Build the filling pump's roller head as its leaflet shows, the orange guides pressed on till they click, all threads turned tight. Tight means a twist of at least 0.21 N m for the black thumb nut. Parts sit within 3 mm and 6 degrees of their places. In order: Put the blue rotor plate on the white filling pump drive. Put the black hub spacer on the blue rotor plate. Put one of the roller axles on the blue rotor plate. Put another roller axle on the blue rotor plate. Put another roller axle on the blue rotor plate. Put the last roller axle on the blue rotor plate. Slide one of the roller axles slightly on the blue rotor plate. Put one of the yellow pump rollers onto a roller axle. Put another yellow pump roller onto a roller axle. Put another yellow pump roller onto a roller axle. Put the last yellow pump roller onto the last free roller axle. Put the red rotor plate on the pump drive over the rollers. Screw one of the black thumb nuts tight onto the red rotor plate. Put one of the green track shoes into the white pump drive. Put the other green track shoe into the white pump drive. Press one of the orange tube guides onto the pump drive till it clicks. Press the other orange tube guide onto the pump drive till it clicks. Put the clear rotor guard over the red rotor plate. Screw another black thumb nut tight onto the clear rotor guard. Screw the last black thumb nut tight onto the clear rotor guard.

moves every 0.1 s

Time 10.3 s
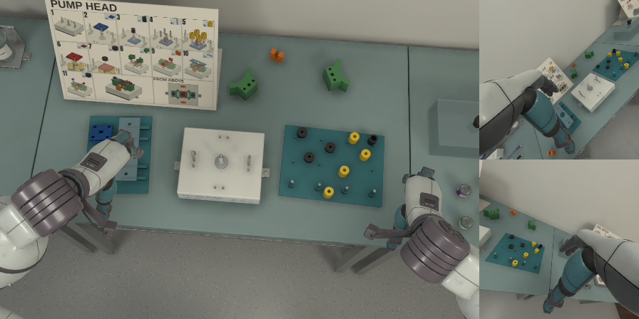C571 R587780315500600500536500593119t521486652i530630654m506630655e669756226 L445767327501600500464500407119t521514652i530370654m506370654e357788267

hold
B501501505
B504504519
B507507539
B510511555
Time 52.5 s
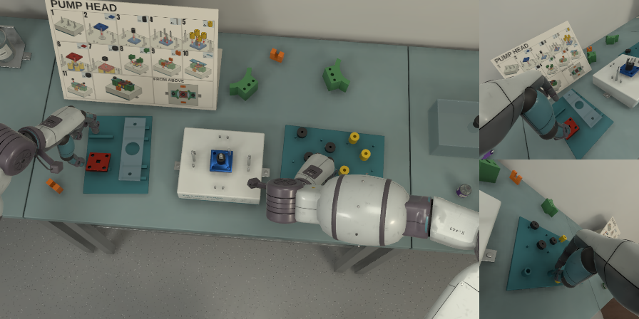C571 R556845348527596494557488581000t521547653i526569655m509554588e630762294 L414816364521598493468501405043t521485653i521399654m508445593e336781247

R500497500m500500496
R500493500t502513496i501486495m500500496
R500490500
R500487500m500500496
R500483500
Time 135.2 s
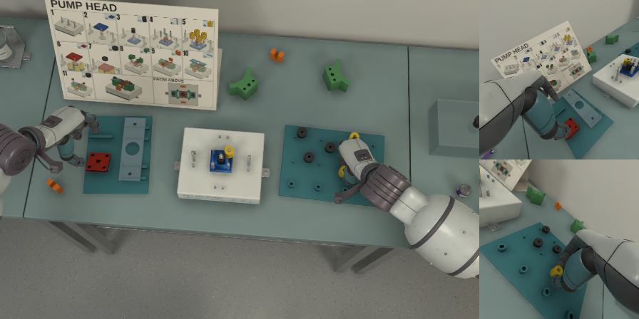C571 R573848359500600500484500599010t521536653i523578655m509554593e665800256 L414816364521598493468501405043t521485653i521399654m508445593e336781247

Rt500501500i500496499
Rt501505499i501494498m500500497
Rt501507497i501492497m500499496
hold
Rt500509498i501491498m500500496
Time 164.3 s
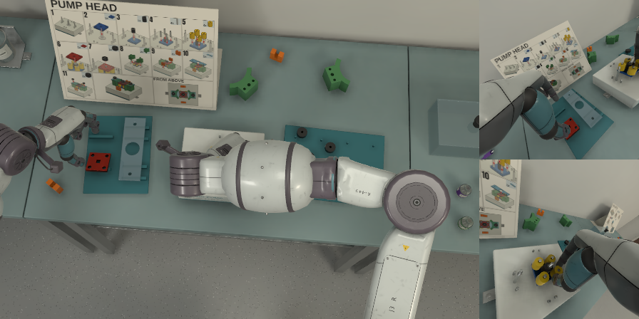C571 R498830357502600501576497565007t521538653i524575655m509555579e585751314 L414816364521598493468501405043t521485653i521399654m508445593e336781247

R500508500
R500504500
hold
hold
Rt501506499i501493498
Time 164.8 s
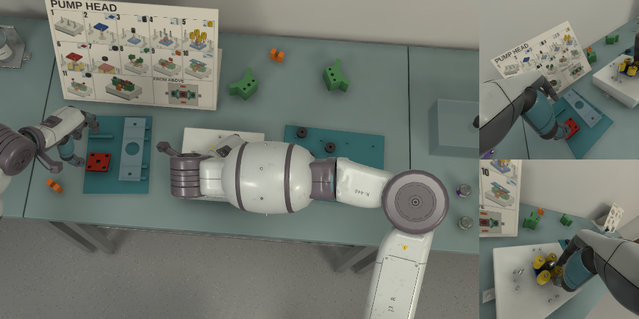C571 R498831357502600501576497565007t521538653i524575655m509555579e585752314 L414816364521598493468501405043t521485653i521399654m508445593e336781247

R500500501t500502500i500498500
Rt500499500i500501500
R500500500
Rt500499500i500501500
Ri500501500
Rt500497500i499503500
Rt501493500i499508500m500500502
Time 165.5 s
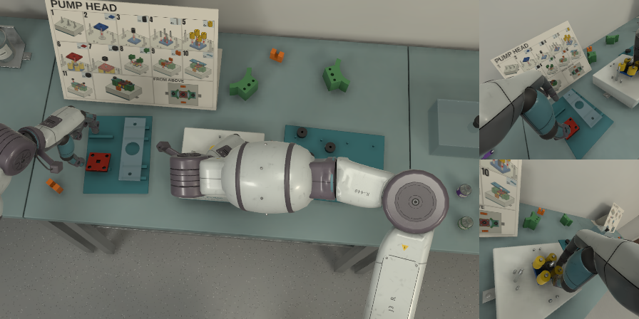C571 R498831357502600501576497565011t521535653i523578655m509555579e585752314 L414816364521598493468501405043t521485653i521399654m508445593e336781247

Rt501494500m500500505
Rt500497500m500499505
Rt500501500i500501499m500499509
R500495500t500502500m500501506 L500501501500502500500
R500486500m500501505 L500503504500507500500
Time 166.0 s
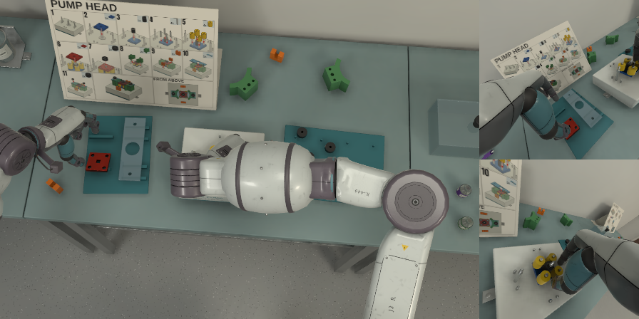C571 R498831357502600501576497565019t521530653i523585655m509554587e585751314 L414816364521598493468501405043t521485653i521399654m508445593e336781247

R503475500500498500500m500500503 L501506506500513499500
R508467500501492501500m500500503e518482487 L501509508499517499500
R518465499502486502500 L501510507499520498500
R532469498503480504500m500500502 L502510506499523498500
R545479497503476505500e574497465 L502511505499525498500
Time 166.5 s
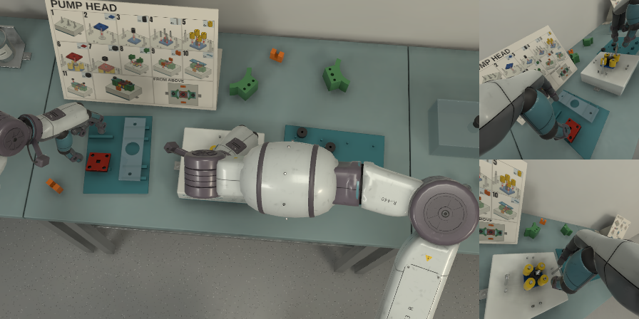C571 R504816357500600504564497577018t522532653i523585654m509555592e598745307 L414820367520597486440501420043t521485653i521399654m508445593e339778254

R552490497502474506500e583504457 L503511505499525499500
R553496497502473506500e584516453 L502511505499525499500
R553502498501472507500e584529449 L501511504498525499500
R553505498501472507500 L501512503498526499500
R555508499500472507500 L501512503498527499500
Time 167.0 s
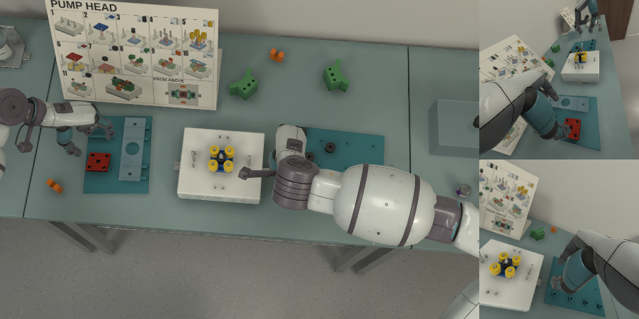C571 R530814356488599504522499598018t522532653i523585654m509554593e638754283 L415826369514596478412502453043t521485653i521399654m508445593e345775268

R558509498500472507500e564544439 L501514503498529500500
R556510499500475507500e554539440 L502515502497530500500
R545508499500482506500e535529455 L502514501497526500500
R530506500499489504500 L501512501498521500500
R513503500499494502500 L499510501498515501500
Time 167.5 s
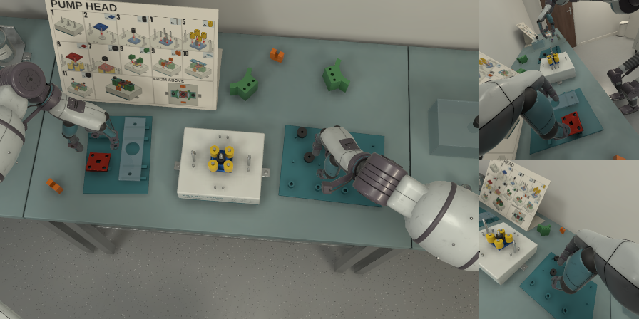C571 R553818355479598497485500599018t522532653i523585654m509554593e661770259 L416832369504596471400503497043t521485653i521399654m508445593e355775283

L499507500498510501500
hold
hold
hold
hold
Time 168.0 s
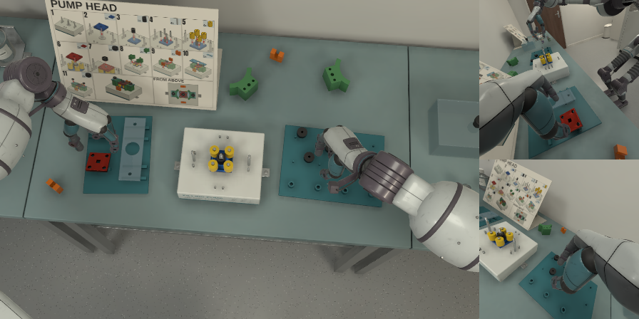C571 R554818355479598496483500599018t522532653i523585654m509554593e662771258 L415834369501595470400503506043t521485653i521399654m508445593e357775287

hold
hold
hold
L499507496t500499500i500501500
L497514492t500495500i500505500m500500498
L495522490t500499500i500501500m500501500
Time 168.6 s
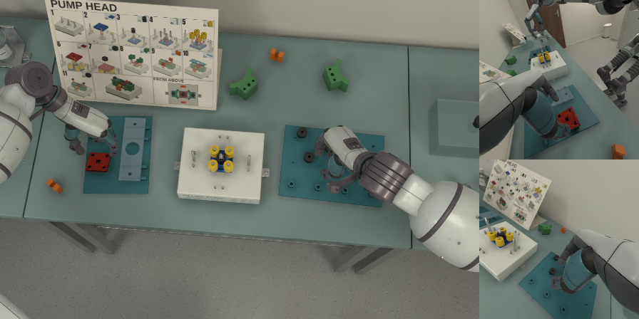C571 R554818355479598496483500599018t522532653i523585654m509554593e662771258 L415837368500595470400502506041t521484653i521400654m508445593e356776286

R500500500 L495525491501500499500
L497525494t500501500m500500501
L499522496
L500515499
L500510499
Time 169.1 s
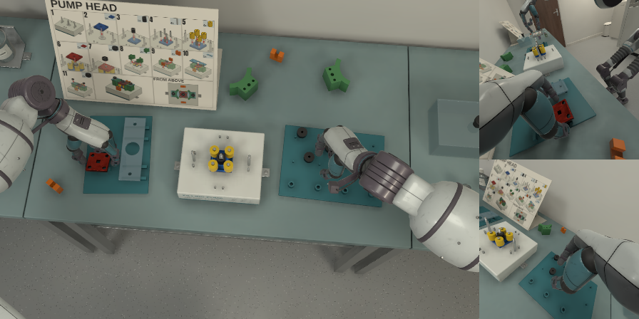C571 R554818355479598496483500599018t522532653i523585654m509554593e662771258 L414848365501595470400503506040t521484653i521400654m508446593e354780284

L500505500
hold
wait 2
Lt500496500i500503500
Lt500495500i500505500
Lt500495500i500505500
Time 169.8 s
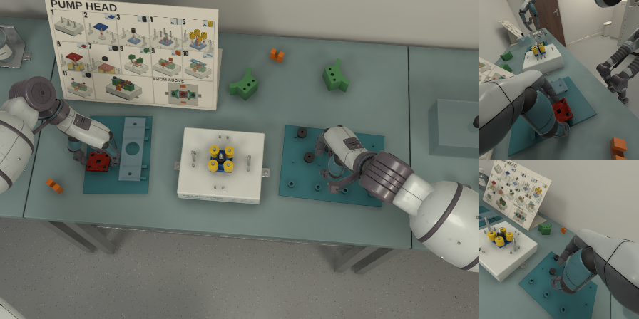C571 R554818355479598496483500599018t522532653i523585654m509554593e662771258 L414849365501596470400503506035t521480653i521404654m508446593e354780284

L500500500500499500500t500496500i500505500
Lt500496500i500505500
L500500500500500500500
Lt501485498i502515498m500500497
Lt503474495i504525495m500501496
Lt503471493i504528493
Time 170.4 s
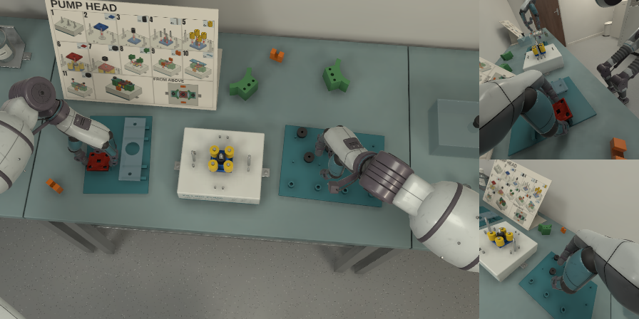C571 R554818355479598496483500599018t522532653i523585654m509554593e662771258 L414849365501596470400503506031t521478653i522407655m509446590e354780284

Lt503468493i504529493m500500496
Lm500500496
Rt500499500i500502501m500500501 Lm500500496
Rt499489502i500513503m499501514 Lm500500496
Rt499473502i502527502m498513538
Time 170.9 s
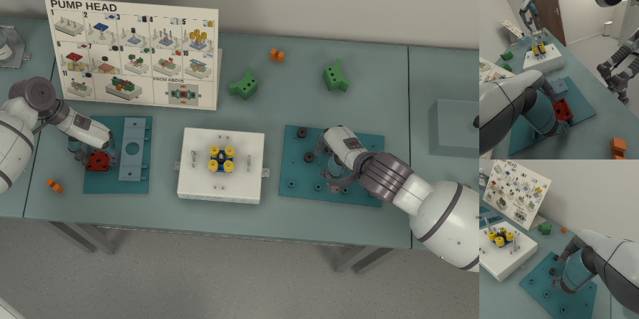C571 R554818355479598496483500599022t521529654i523589656m509554596e662771258 L414849365501596470400503506030t521478653i522408654m509446585e354780284

Rt500465500i506536499m498547556 Lt503468492m500500496
Rt501467497i510531496m498569546
Rt501478497i508519497m502556523 Lm500499497
Ri505508498m503535504
Rm503514500
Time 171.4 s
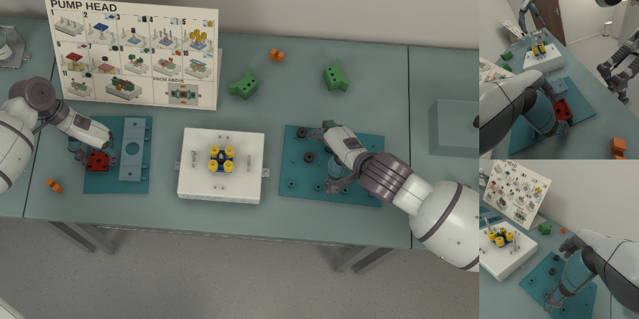C571 R554818355479598496483500599118t522487652i533629654m508623655e662771258 L414849365501596470400503506031t521478653i522408654m509445580e354780284

Lt503469493m500499499
Rt500502501i501494501m500493500 L500494500
Rt500506501i501490501m500489499 L501485500500498500500
Rt500509501i500488500m500489499 L508474499501494500500
Rt500511501i500489500m500491500 L519466498503488500500
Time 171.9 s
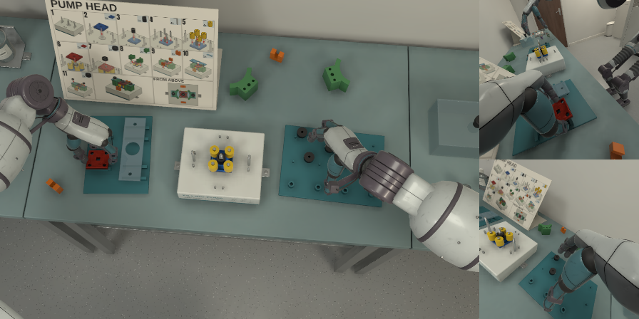C571 R554818355479598496483500599108t522491653i534619655m509619654e662771258 L415844365502596471400503502031t521477653i522408654m509444579e353778282

Rt500511500i500490500m500491500 L532463497504481500500e488492480
Rt500507499i500490500m500490500 L545464497505475501500e487492477
Rt500504498i500489500m500489500 L554467496506470501500
Rt500505499i500489500m500489500 L559469496507467502500
Rt500508500i500489500m500489500 L558473495507467502500
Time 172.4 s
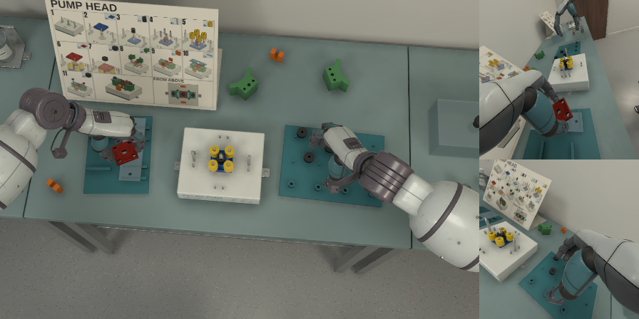C571 R554818355479598496483500599079t522504653i534603654m509604654e662771258 L437827364509598481408501460031t521477653i522408654m509444579e348772272

Rt500510500i500489500m500489500 L554475496506469502500
Rt500511500i500489500m500489500 L550478496506471502500e506474498
Rt500512500i500494500m500489500 L547479497505472503500e512470505
Rt500512500i500495500m500495500 L547481497505473503500
Rt500511500i500496500m500496500 L548481497504474504500
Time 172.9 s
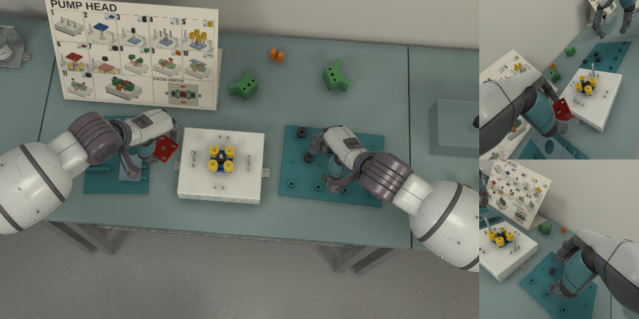C571 R554818355479598496483500599048t522520653i534589655m509588654e662771258 L462816362510599493440500420031t521477653i522408654m509444579e353757273

Rt500501500i500499500m500499500 L552482497504474504500
Rt500501500i500498500m500497500 L554484497503473505500e550445528
Rt499500500m500499500 L553490497503475504500e555450529
Rt500505500i500499500 L548498498502479504500e557458529
Rt500505500m500501500 L536508499502484503500e548472525
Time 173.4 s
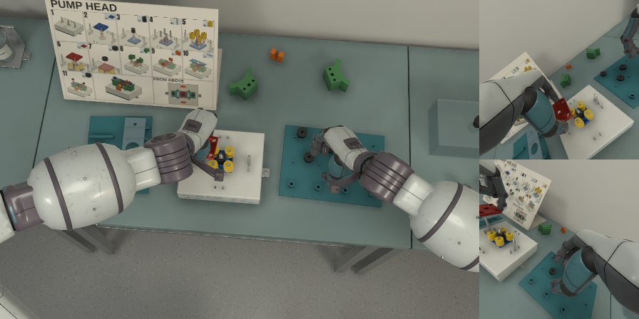C571 R554818355479598496483500599040t521525653i534586655m509586654e662771258 L488811361504600499478500402031t521477653i522408654m509444579e377733286

Rt500501500i500499500m500500501 L524516499501488503500e533491524
Rt500504500i500498500m500498500 L511518499500492502500e517506520
Rt500502500i500501500m500501500 L504515500500495501500e507511515
Ri500501500m500501500 L500508501e501508507
L500503500501499500500e501504503
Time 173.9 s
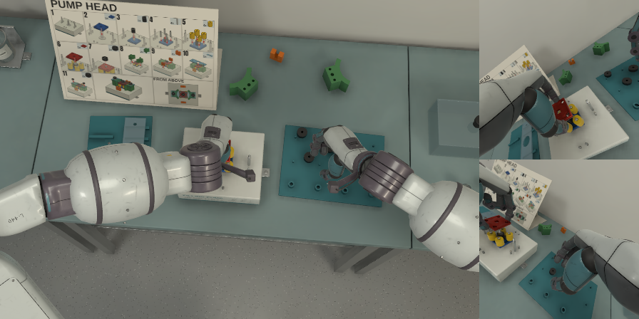C571 R554818355479598496483500599036t522530653i534586655m509586655e662771258 L494818361501600500492500400031t521477653i522408654m509444579e386733294

hold
L501500499
hold
hold
hold
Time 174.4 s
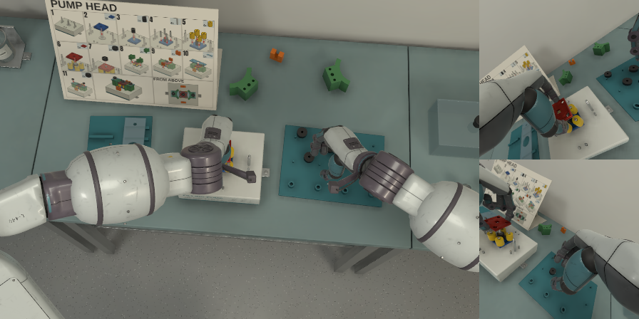C571 R554818355479598496483500599037t522530653i534586655m509587655e662771258 L494818361501600501492501400031t521477653i522408654m509444579e386733295

L502507500
L504514499499501500500
L504521499499502501500
L503522499e499516511
L502518499500502500500e495522511
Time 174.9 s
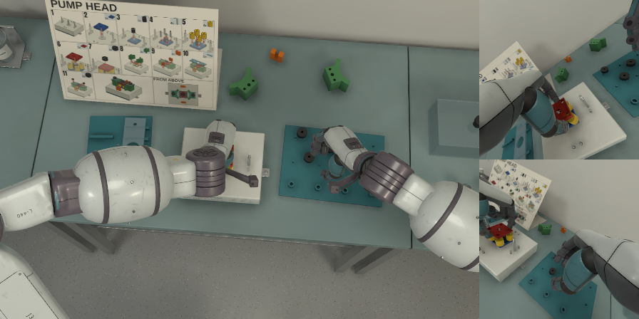C571 R554818355479598496483500599037t522530653i534586655m509587655e662771258 L496826360500600500490500400031t521477653i522408654m509444579e387736298

L500513500e493522509
L500506500
L500506500
hold
hold
hold
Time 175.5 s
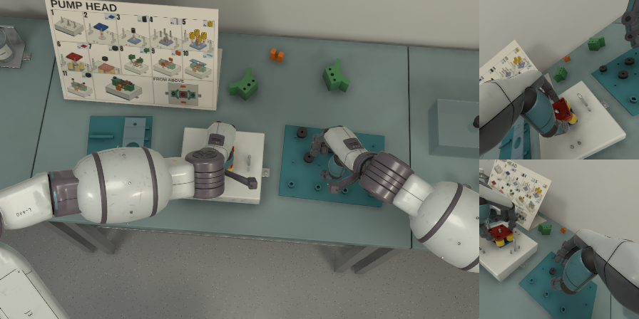C571 R554818354479598496483500599037t522530653i534586655m509587655e662771258 L496827360501600500489500401031t521477653i522408654m509444579e385741300

L500500500
L500496500
L499497501500500498500
L497499501500499496500t504469492
L497503500
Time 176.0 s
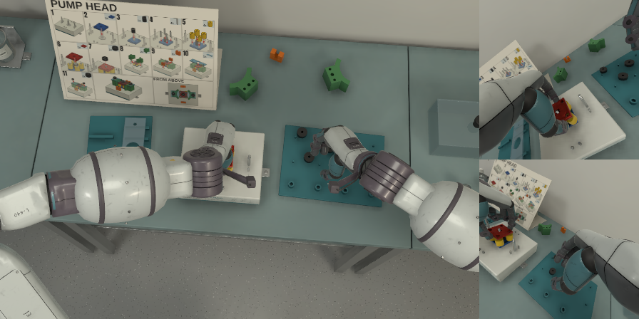C571 R554818355479598496483500599037t522530653i534586655m509587655e662771258 L495826360504600500490500401031t521477653i522408654m509444579e384742299

L499505500
L501505501
L501504501
L500503500
L500503500
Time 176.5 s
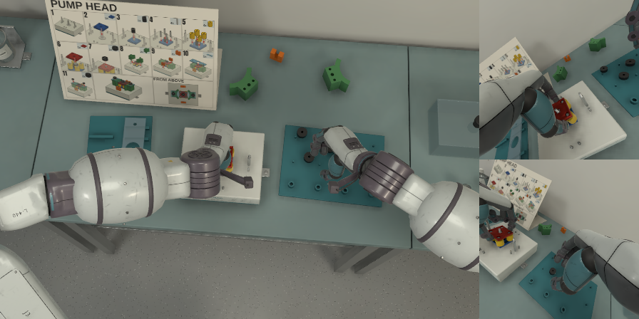C571 R554818355479598496483500599037t522530653i534586655m509587655e662771258 L495828360504600500490500400031t522477653i522407655m509444579e383743299

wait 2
Lt502484498i502515498
L501500500t501500500i500501500
Lt500501500i500499500
hold
L500500500500501500500t501500500i500499500
Lt500501500
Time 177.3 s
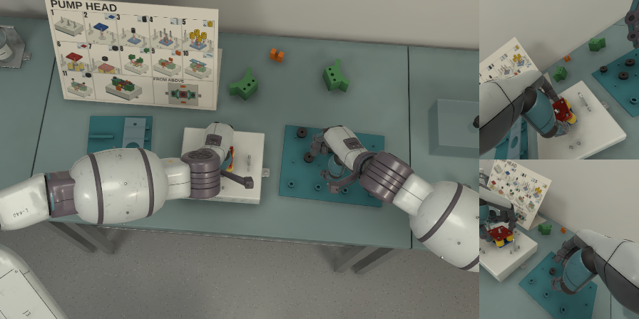C571 R554818355479598496483500599037t522530653i534586655m509587655e662771258 L495828360505600500490500401034t522479653i521405655m509444579e383743299

Lt500505500i500496500m500500501
Lt500507500i500493500m500501506
Lt500505500i500494500m500502509
Lt500502500i500498500m500502509
R500503504500500499500 L500494500t500499500i500501500m500500507
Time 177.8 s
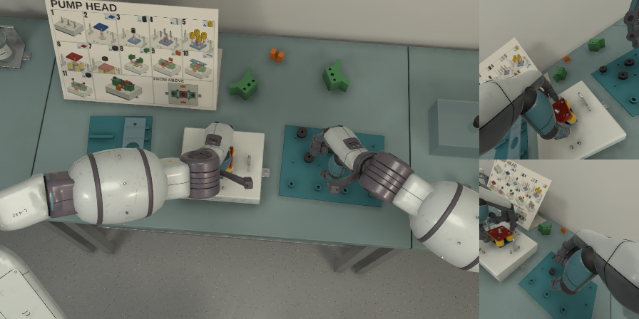C571 R554818355479598496483500599037t522530653i534586655m509587655e662771258 L495828360505600500489500401042t522485653i521399655m509446587e383743299

R500508511500501497500 L500485500m500499505
R501516520501501493500 L494479500
R501523528502501490500 L485481501500501499500m500500502e483501486
R500527529502501488500 L468486501499503497500e466514477
R499528525502501488500 L449492502499505496500e449525465
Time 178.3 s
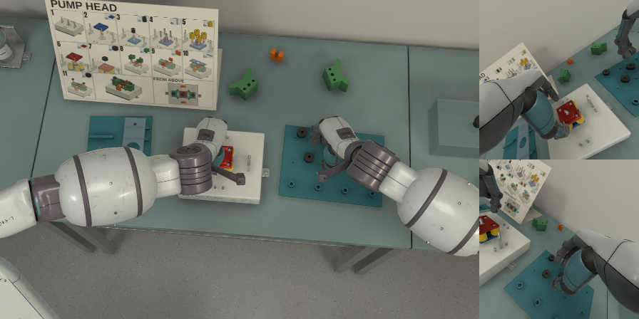C571 R556826365491600498484501599037t522530653i534586655m509587655e656770268 L490820361506600500488500401041t522484653i521400655m509446593e376743293

R499523517502501491500 L436495502499506495500e441533455
R499517509502500494500 L432496501498507494500e441539450
R500510503 L432497501498508494500
L433497502498508494500
R501502500 L434498502498507494500
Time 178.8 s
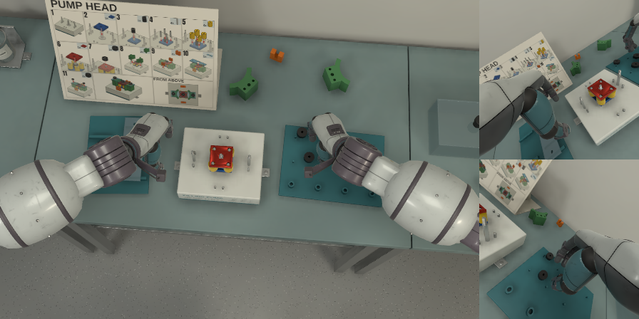C571 R556834370500600500485500599037t522530653i534586655m509587655e653771273 L457818362515599497475500403041t522484653i521400655m509446593e349761269

L437498502498506495500
L447499501498505497500
L462499501498504498500e488522481
L479499501499502499500e494512490
L492500501e498506497
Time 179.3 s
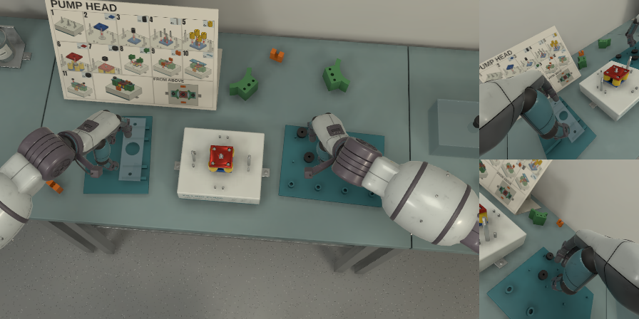C571 R556834370500600500485500599037t522530653i534586655m509587655e653771273 L433817362521597493468500405041t522484653i521400655m509446593e339774254

hold
hold
L500500500
R499502500
R495508499
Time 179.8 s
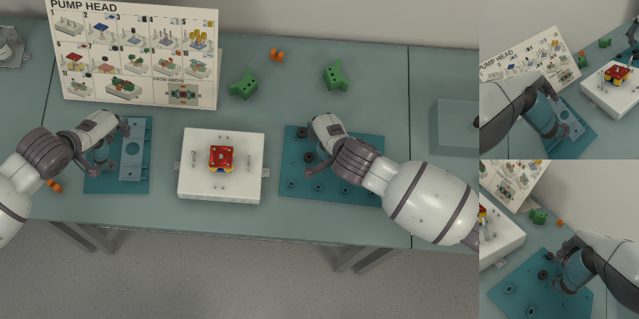C571 R555835370500600500485500599037t522530653i534586655m509587655e653771273 L433817362521598493468500405041t522484653i521400655m509446593e339775254

R492515499e496501506
R490523499
R490526499
R493527499
R496522500
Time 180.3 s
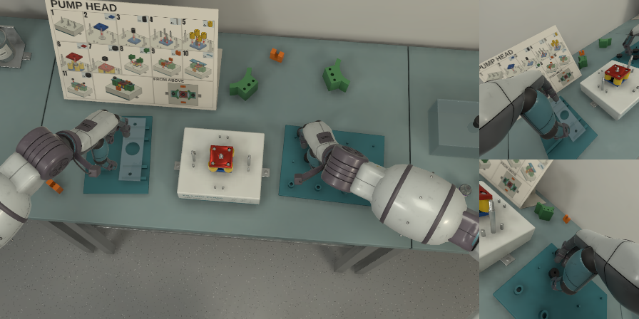C571 R551846369500600500485500599037t522530653i534586655m509587655e651775277 L433817362521598493468500405041t522484653i521400655m509446593e339774254

R499515500
R499510499
hold
hold
hold
Rm500499500
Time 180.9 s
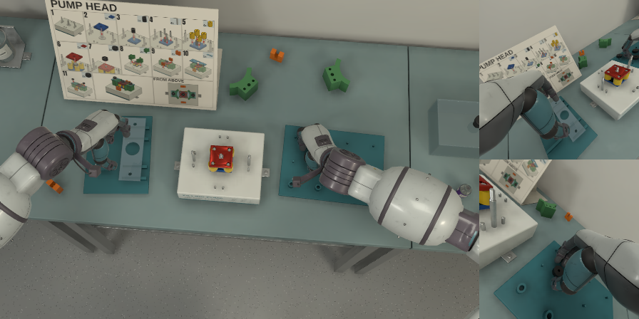C571 R551850369500600500485500599037t522530653i534586655m509587655e650777278 L433817362521598493468500405041t522484653i521400655m509446593e339774254

R500500500500501499500t500503500i500496500m500495500e499497501
Rt500504500i500495500m500494500e499497501
R500500500500500500500t500504500m500494500
Rt499504500i500495500m500494500
Rt499504500i500495500m500494500
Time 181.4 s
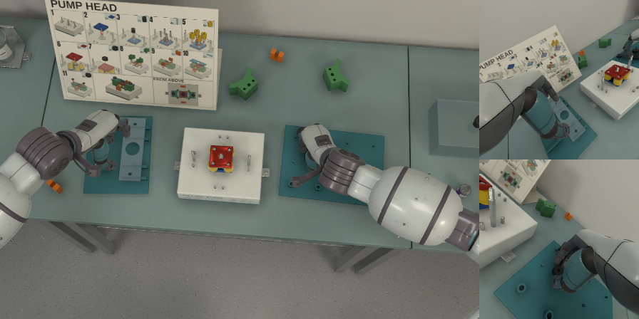C571 R551850369500600500485500599024t521534653i534580655m509578655e650777278 L433817362521598493468500405041t522484653i521400655m509446593e339775254

Rt500504500i500495500m500494500
Rt500504500i500495500m500494500
Rt500502500i500499500m500498499
Rt501509498i499496499m500496498
Rt502516495i499494497m499494496
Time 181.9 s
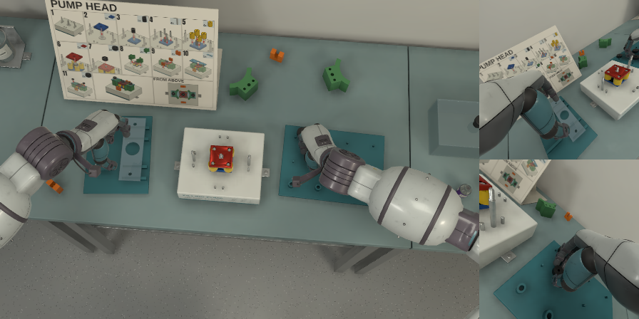C571 R551850369500600500485500599020t521536654i534577655m509575655e650777278 L433817362521598493468500405041t522484653i521400655m509446593e339775254

Rt502518494i499493497m499492496
Rt501518495i499491497m499491496 Lt500501500i500499500m500500501
Lt500507501i503491501m499499514
Lt500517501i505482501m498488538
Lt500524500i509476500m499453556
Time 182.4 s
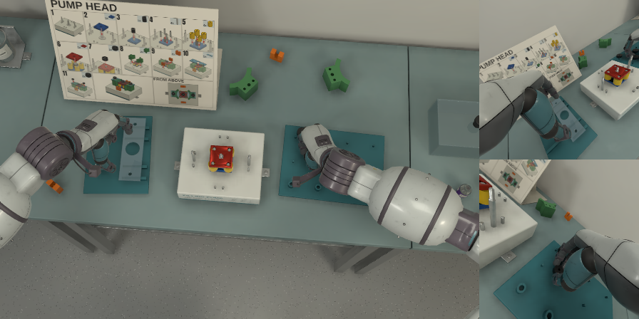C571 R551850369500600500485500599016t522539653i534575654m508574654e650777278 L433817362521598493468500405061t522496654i525386656m507442620e339775254

Lt500521498i507481498m501428546
Lt500514498i507488498m502437523
Lm502469503
Lm501488499
hold
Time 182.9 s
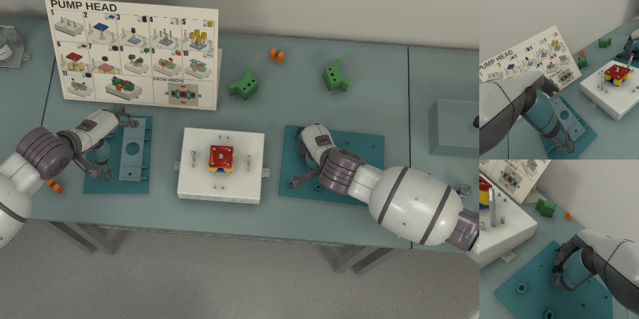C571 R551850369500600500485500599015t522539653i534575654m508575654e650777278 L433817362521598493468500405119t522513652i533370654m509372655e339775254

hold
Lm500499500
hold
R500496500 Lt500492501i500506501m500503500
R500487500500498500500 Lt500488502i500509501m500507500
R497476500500494500500e501489496 Lt500486501i500511501m500510500
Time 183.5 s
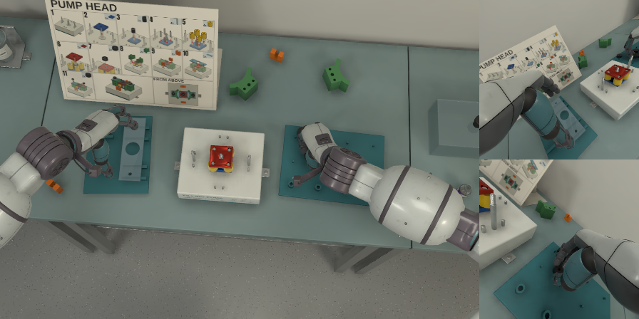C571 R551847369500600500483500599015t522539653i534574654m508575654e650776278 L433817362521598493468500405108t522505653i533378655m509374655e339775254

R492465499500487500500t499516495m500490496e500483495 Lt500488500i501510500m500511500
R484458498500479500500e498482497 Lt500489500i501510500m500511500
R474455497500472500500e494483502 Lt499490500i500511500m500511500
R465456496500467500500 Lt500489500i500511500m500511500
R459463495499465500500 Lt500489500i500511500m500511500
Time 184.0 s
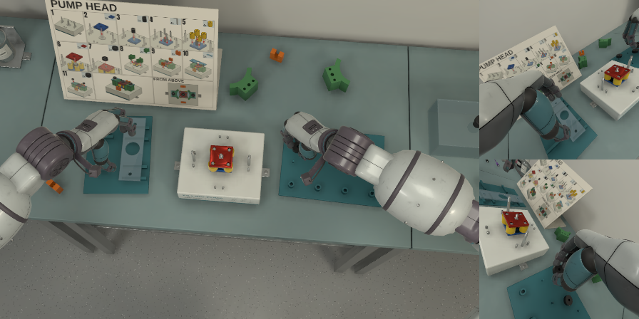C571 R539826367501600501443500582015t522539653i534574654m509575655e648768278 L433817362521598493468500405074t521488653i534395655m509392655e339774254

R456468495499465500500 Lt500490500i500511500m500511500
R454473495499465501500 Lt500491500i500511500m500511500
R453476495499465501500e472502530 Lt500492500i500511500m500511500
R453479494499465501500e466504534 Lt500492500i500511500m500511500
R451481494499466500500e461505536 Lt500491500i500511500m500511500
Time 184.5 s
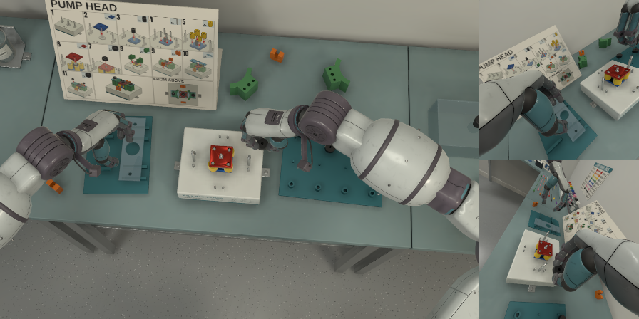C571 R519814365501600500409501540015t522539653i534573654m509575655e635768292 L433817362520598493468500405046t521476653i534410655m509407655e339775254

R449485494499467500500e456509538 Lt500491500i500506500m500511500
R450491494499470500500i499496499e454508536 Lt500497500i500504500m500505500
R456498495499474500500e458508530 Lt500497500m500504500
R466507496500480500500 Lt500497499i500504499m500502499
R478517497500485500500 Lt500499500i500501500m500501500
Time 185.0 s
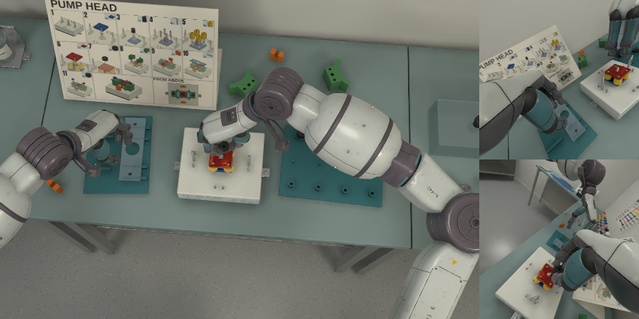C571 R495812362501600500401501490014t522540653i534573654m509575655e615772308 L433817362521598493468500405028t522467653i534419654m509418654e339774254

R489519499500489500500 Lt500499500
R496517500500493501500 Li500499500
R499510500500496501500 Lt500499500
Rt498515495m500489495
hold
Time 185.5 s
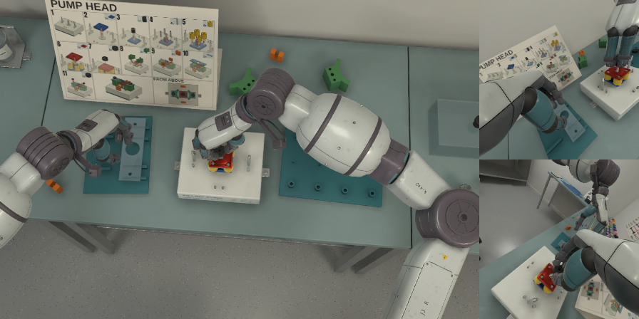C571 R493817362500600500402500480015t521539653i534573654m509575655e611778311 L433817362521598493468500405028t522467653i534418654m509417655e339774254

hold
R500501500
hold
hold
hold
R500503501497500499500
